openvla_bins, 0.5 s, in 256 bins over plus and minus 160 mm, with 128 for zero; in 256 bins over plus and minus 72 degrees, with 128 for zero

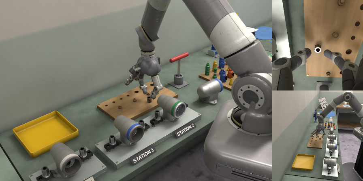R 58 6 1322, 5 86 50, -63 -37 68, 33, tips 0 -29 176, 30 122 160, 0 27 178, -30 124 157. Camera 1567, -5 -86 -50

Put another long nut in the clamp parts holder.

103 130 62 128 128 128 55 128 128 128 128 129 127 128 128 128 128 128 128
